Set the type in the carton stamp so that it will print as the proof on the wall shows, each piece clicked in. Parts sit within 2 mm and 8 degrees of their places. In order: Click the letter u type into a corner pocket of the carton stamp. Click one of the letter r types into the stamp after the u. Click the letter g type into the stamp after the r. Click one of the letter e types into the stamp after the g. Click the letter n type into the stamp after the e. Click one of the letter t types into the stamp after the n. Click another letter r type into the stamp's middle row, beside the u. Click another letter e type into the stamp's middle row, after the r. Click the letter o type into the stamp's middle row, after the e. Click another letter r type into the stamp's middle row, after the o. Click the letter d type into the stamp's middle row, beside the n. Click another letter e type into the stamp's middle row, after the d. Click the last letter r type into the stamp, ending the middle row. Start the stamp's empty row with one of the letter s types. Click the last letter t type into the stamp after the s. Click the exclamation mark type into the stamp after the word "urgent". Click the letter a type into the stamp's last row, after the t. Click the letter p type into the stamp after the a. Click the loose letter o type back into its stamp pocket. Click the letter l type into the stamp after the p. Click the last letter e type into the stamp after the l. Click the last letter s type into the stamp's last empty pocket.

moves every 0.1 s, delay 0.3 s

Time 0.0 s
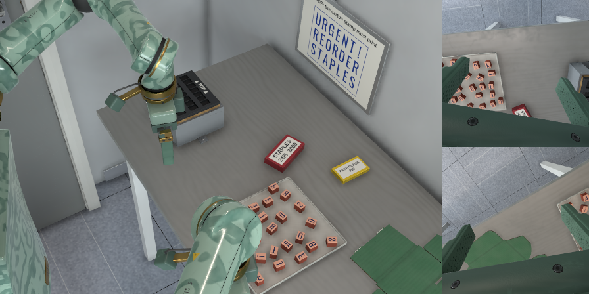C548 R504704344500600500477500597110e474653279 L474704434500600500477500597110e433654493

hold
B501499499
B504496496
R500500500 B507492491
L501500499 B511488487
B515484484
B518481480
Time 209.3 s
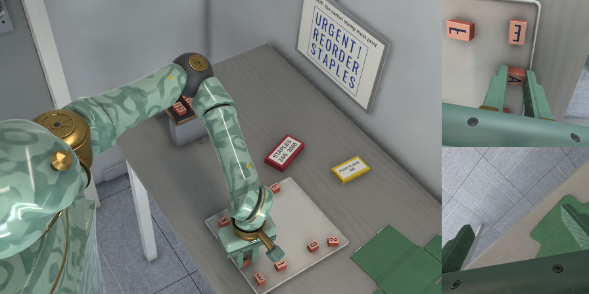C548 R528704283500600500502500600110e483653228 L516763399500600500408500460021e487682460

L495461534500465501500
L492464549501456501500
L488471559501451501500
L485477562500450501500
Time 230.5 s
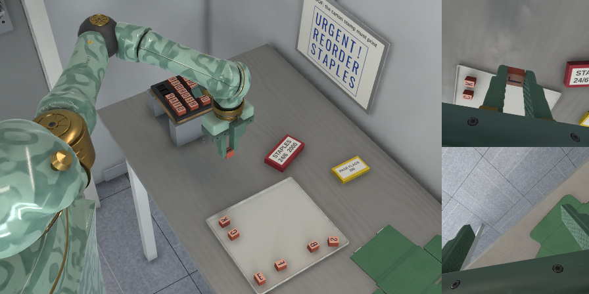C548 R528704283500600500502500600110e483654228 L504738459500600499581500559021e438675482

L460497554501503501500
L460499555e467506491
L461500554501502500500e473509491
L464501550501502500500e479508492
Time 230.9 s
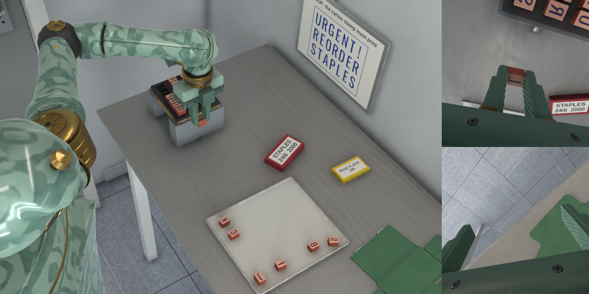C548 R528704283500600500502500600110e483653228 L487735482501600499583500556021e417678480

L468502543501502500500e488507495
L476504532501502501500
L484504522
L491503512501501500500
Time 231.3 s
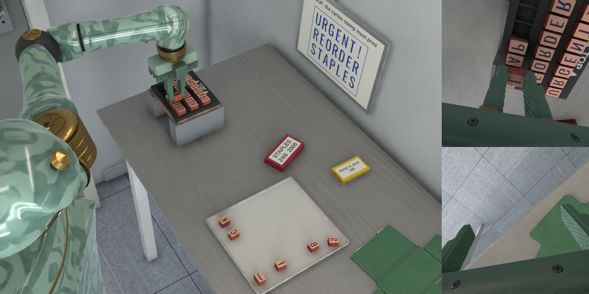C548 R528704283500600500502500600110e483653228 L472735503500600499585500553021e405681476

hold
hold
L500499500
hold
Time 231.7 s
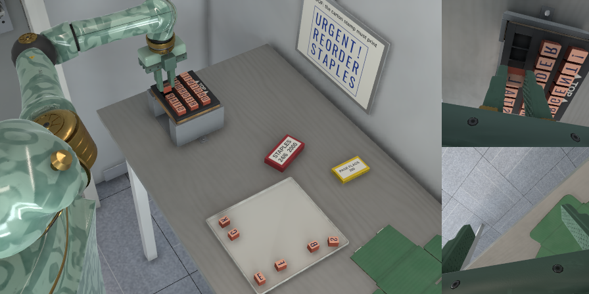C548 R528704283500600500502500600110e483653228 L466737511500600500586500552021e403683475

hold
L500505500
L500510500
L500512501
L500509500
L500505500
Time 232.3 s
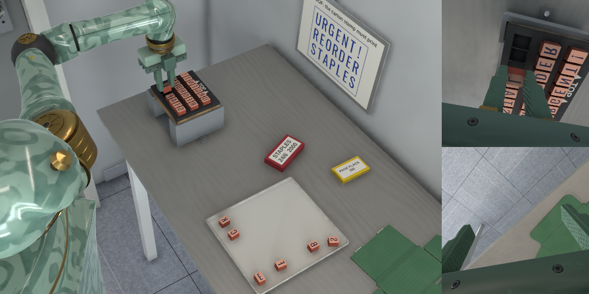C548 R528704283500600500502500600110e483653228 L466738511500600500586500552021e403683475

hold
hold
L500506500
L500512500e500506500
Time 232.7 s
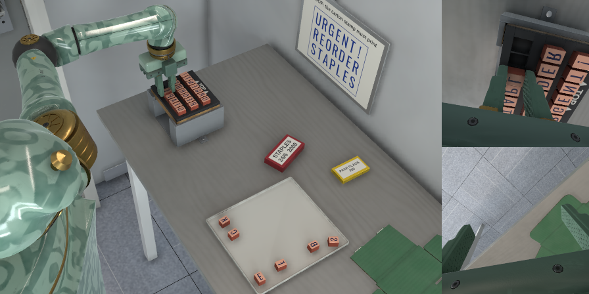C548 R528704283500600500502500600110e483653228 L466742511500600500586500552021e403684475

L500509500e501507498
hold
L499505500
L499501500
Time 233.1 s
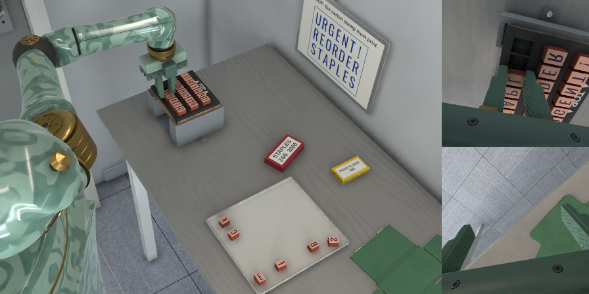C548 R528704283500600500502500600110e483654228 L466743511500600500586500551021e404684475

L500500500
hold
hold
hold
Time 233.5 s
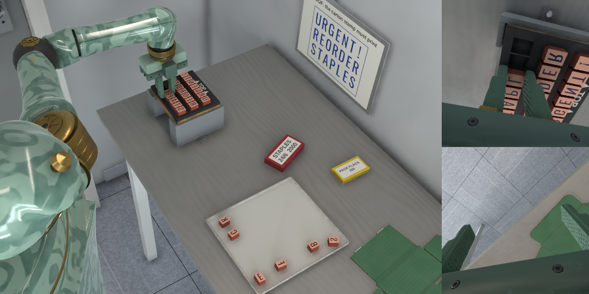C548 R528705283500600500502500600110e483654228 L466743511500600500586500552021e403685475

L500500500500499500510
L500500500500499500506
L499498500
L500488501
L502479498
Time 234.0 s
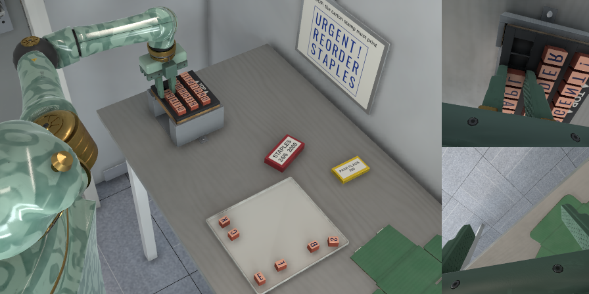C548 R528704283500600500502500600110e483654228 L466743511500600500585500552030e403685475

L512482484
L523491469e508494504
L532498457e515495506
L535502449499501500500e519496507
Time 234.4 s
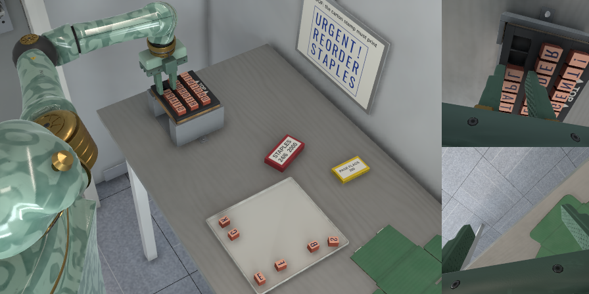C548 R528704284500600500502500600110e483654228 L466738511500600500585500552027e403683475

L535504444499502500500e524495508
L534504442499504500500e528494508
L533505442499506500500e533494509
L531507441499508500500e538494507
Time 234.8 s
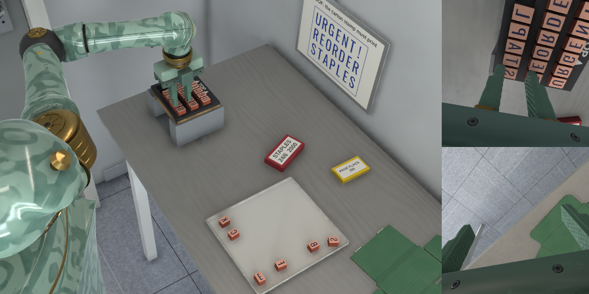C548 R528704283500600500502500600110e483654228 L479737494500600500585500552027e409680478

L530507440499511500500e543493506
L528507440499515500500
L528507439499518499500
L527508439500521499500
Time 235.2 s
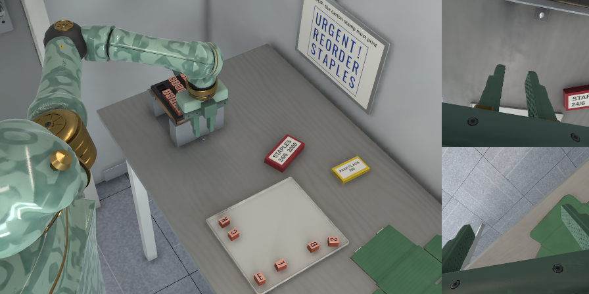C548 R528704283500600500502500600110e483653228 L493739470499600500589500545027e422678481

L525508438500525500500
L524508438499528500500e561495485
L523509438499531499500e562495478
L522510438499534499500e560498473
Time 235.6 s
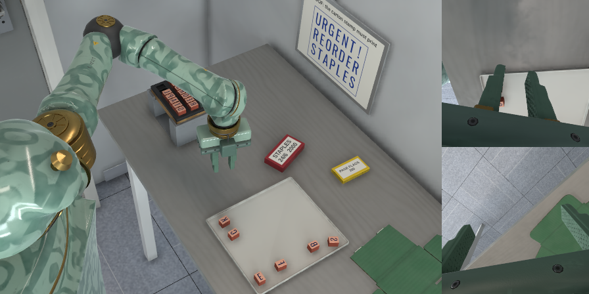C548 R528704283500600500502500600110e483653228 L505742444499600500598500521027e444675481

L520510437499537499500
L518510437499539499500
L515511442499541499500
L512511450499541499500
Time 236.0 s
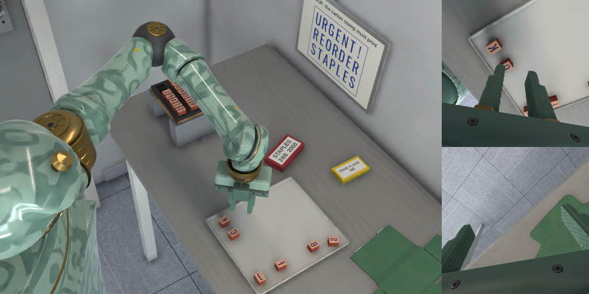C548 R528704283500600500502500600110e483654228 L515747418499600500597501477027e471674472

L507511463499534499500
L504510477499525499500
L502506489499514499500
hold
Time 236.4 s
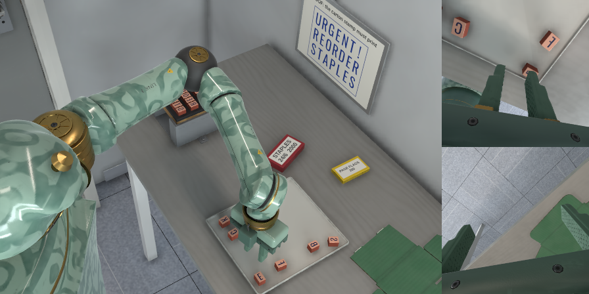C548 R528704283500600500502500600110e483654228 L522751394499600500569501427027e491677456

hold
hold
L502510502500501500500
L505520503
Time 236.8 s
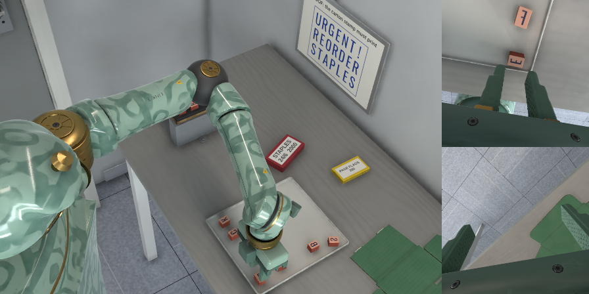C548 R528704283500600500502500600110e483654228 L523754388499600500550500413027e495680452

L504521502
L501514501
L499509500
L500505500
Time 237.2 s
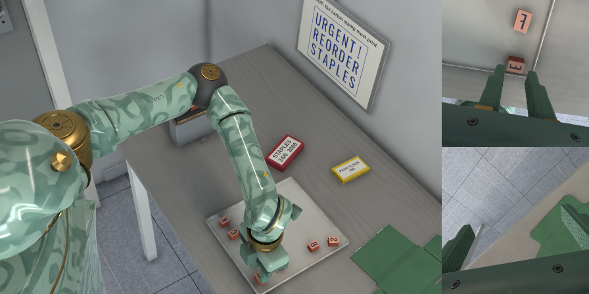C548 R528704283500600500502500600110e483654228 L524758388499600500549500413027e495683451

L500503500
hold
hold
L499499499500500500473
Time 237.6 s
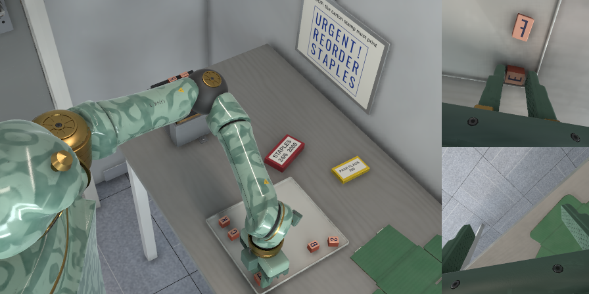C548 R528704283500600500502500600110e483654228 L524763389499600500549500413027e495686451

hold
hold
hold
hold
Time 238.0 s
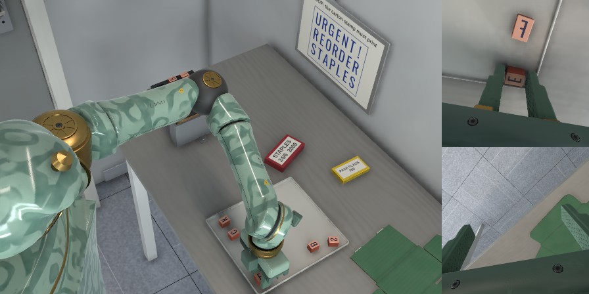C548 R528704283500600500502500600110e483654228 L524764389499600500549500413022e495686451

hold
L500487501
L500473502
L498463508500498500500
L495461518500496500500
L491462534500493500500
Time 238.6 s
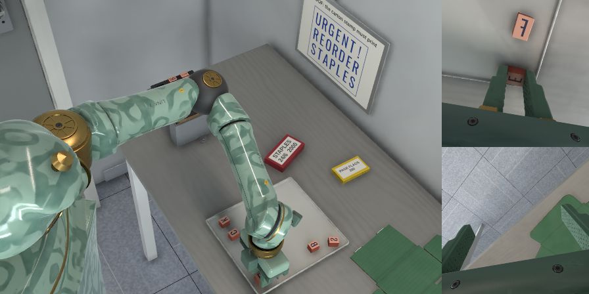C548 R528704283500600500502500600110e483654228 L524760389499600499549500413021e494683452

L488465548501491501500
L484470556501490501500
L481476559501489501500
L479482561500487501500
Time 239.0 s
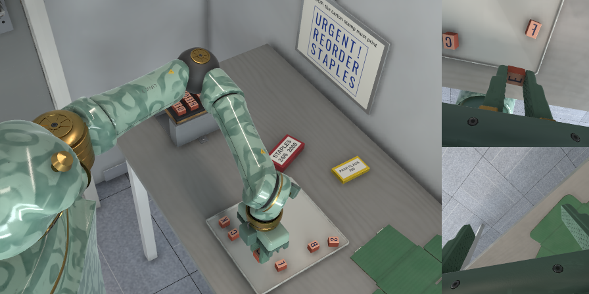C548 R528704283500600500502500600110e483654228 L523746396500600499554499416021e488676459

L478485561500487501500
L476488562501486500500
L474490561501485500500
L473492561501483501500
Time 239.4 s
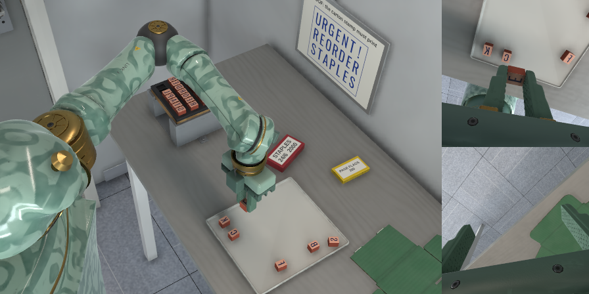C548 R528704283500600500502500600110e483654228 L515735420500600499567499426021e467672474

L473494561501481501500
L472496561501480501500
Re501500500 L471497561501479501500e453511497
L469498560501477501500e457512495
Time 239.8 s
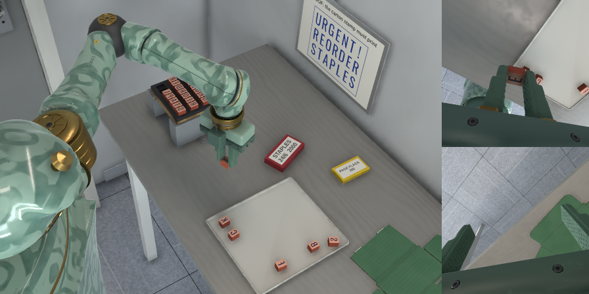C548 R528704283500600500502500600110e483654228 L504730446501600499581499442021e441674481

L468500559500476501500e461508493
L467502560501475501500e467506493
L466503559501474500500e472506492
L464505558501472500500e475505492
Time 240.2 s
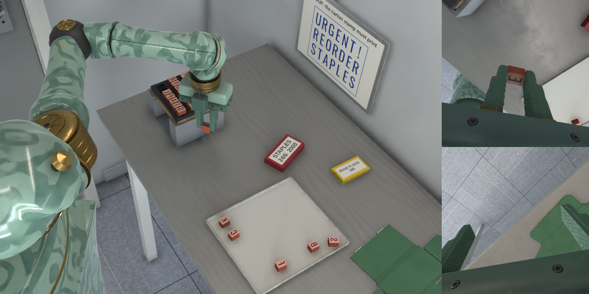C548 R528704283500600500502500600110e483654228 L491729474500600499596500474021e417679480

L463507556501471501500e480504493
L466509550501471501500e487504495
L470511542501472501500
L477513530501476500500
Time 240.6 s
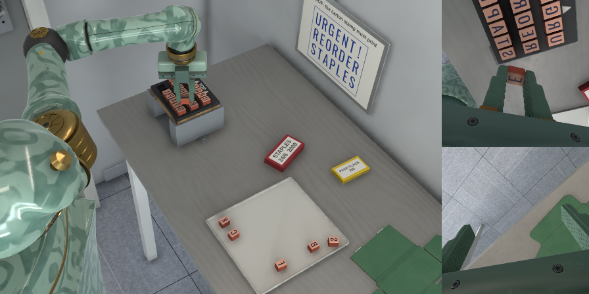C548 R528704283500600500502500600110e483654228 L478730495500600499600500507021e408681477

L485512518501483500500
L492507508500491500500
hold
L499500501
